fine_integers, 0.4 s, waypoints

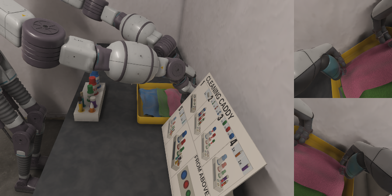R 947 -314 32, 1 1 -100, 100 -2 1, 12, tips 22 43 152, 30 74 154, 6 77 154. L 946 -117 31, 0 0 -100, -100 1 0, 6, tips 22 -48 151, 30 -73 153, 6 -75 153. Base. Camera 686 -1106 611, 6 84 -54, 100 -4 6
94710,-31371,3220,-22384,-22024,-219,1186,2185,4312,15190,2980,7392,15396,574,7685,15427,94612,-11726,3058,22144,-22273,10,551,2193,-4800,15081,2998,-7296,15304,585,-7487,15316,0,0,0

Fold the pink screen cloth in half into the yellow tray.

94447,-31405,2763,-22389,-22045,-119,1889,2114,3801,15310,2981,7755,15477,576,7700,15433,94354,-11838,2640,22134,-22271,9,1875,2153,-3846,15321,2993,-7791,15446,588,-7759,15417,-13,10,0
